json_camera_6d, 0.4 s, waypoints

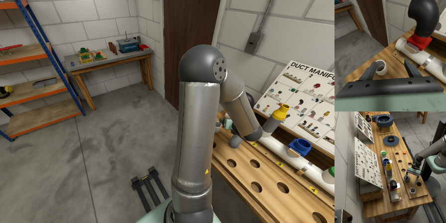R 336 53 730, 10 -9 99, 99 8 -9, 78. Base. Camera 646, 0 -73 -68
{"arm": {"position": [0.336, 0.053, 0.730], "rotation": [0.073, -0.992, -0.102, 0.992, 0.083, -0.092], "gripper": 0.078}, "base": [0.000, 0.000, 0.000]}

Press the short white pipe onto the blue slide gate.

{"arm": {"position": [0.294, 0.067, 0.770], "rotation": [0.044, -0.995, -0.090, 0.997, 0.049, -0.052], "gripper": 0.078}, "base": [0.000, 0.000, 0.000]}
